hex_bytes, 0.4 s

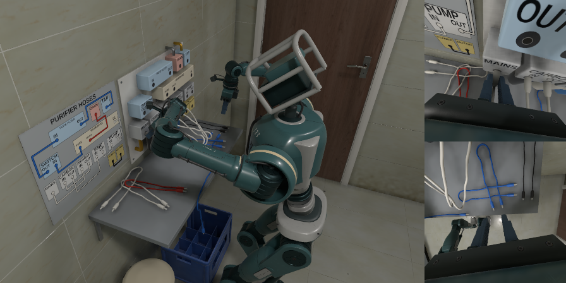R 65 711 1335, -16 99 5, 22 -1 97, 28. L -255 725 1133, -60 76 25, 38 0 92, 13. Base. Camera 1763, 1 56 83, 100 -1 0

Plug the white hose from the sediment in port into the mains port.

800800800800800800BF48187FF80B7FF80C7FBBF8800800800
